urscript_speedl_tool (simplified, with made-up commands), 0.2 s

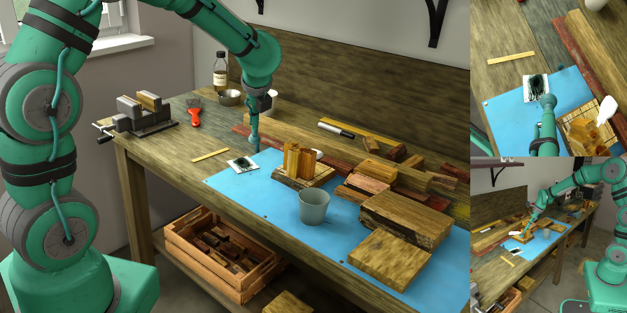R 55 505 987, 2 89 46, 85 -26 46, 40. Camera 1429, 0 49 87, 100 -1 0

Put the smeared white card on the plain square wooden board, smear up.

speedl(in_tool([0.077, -0.034, 0.106, 0.49, -0.56, -0.21]), a=5)
rq_move(0)
